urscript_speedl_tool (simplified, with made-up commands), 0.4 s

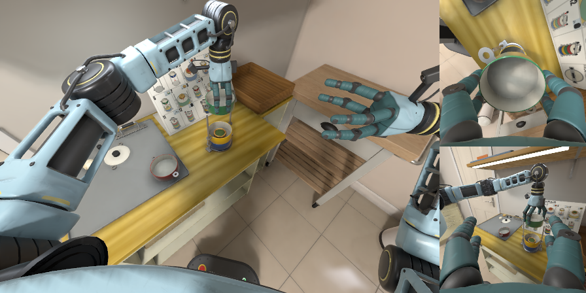R 228 213 272, -95 7 32, 32 3 95, 112, tips 19 -66 131, 19 66 131, -19 66 131, -19 -66 131. L 1 337 475, 0 100 0, -16 0 99, 88, tips 19 52 131, 19 -52 132, -19 -53 132, -19 52 131. Base. Camera 566, 0 78 62, 100 0 0

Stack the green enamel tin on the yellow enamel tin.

right: speedl(in_tool([0.000, 0.000, 0.001, 0.00, 0.00, 0.00]), a=5)
right: rq_move(0)
right: set_thumb([0.000, 0.000, 0.000])
right: set_index([0.000, 0.000, 0.000])
right: set_middle([0.000, 0.000, 0.000])
right: set_ring([0.000, 0.000, 0.000])
left: speedl(in_tool([0.003, -0.001, 0.079, 0.00, 0.00, 0.00]), a=5)
left: rq_move(89)
left: set_thumb([0.000, 0.000, 0.000])
left: set_index([0.000, 0.000, 0.000])
left: set_middle([0.000, 0.000, 0.000])
left: set_ring([0.000, 0.000, 0.000])
set_base([0.000, 0.000, 0.000])
